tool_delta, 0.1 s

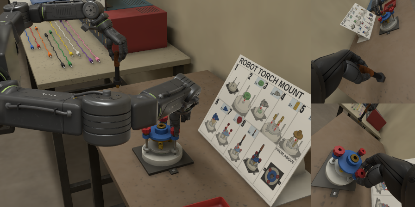R 47 598 985, 0 100 0, -3 0 100, 20, tips 12 22 104, 21 55 105, 4 54 105, -8 34 49, -18 33 44. L -160 525 1407, 0 100 0, -90 0 43, 15, tips 13 -24 104, 19 -52 106, 4 -50 106, -10 -45 102, -23 -46 92. Base. Camera 715, -1 46 89, 100 2 0

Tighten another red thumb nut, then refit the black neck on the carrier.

R501497500501500521485t503523492i498486495m500491497r500501498l500501499 L500500499500500500485t502485495i499514495m500501499r500500500l500500500 B500500500
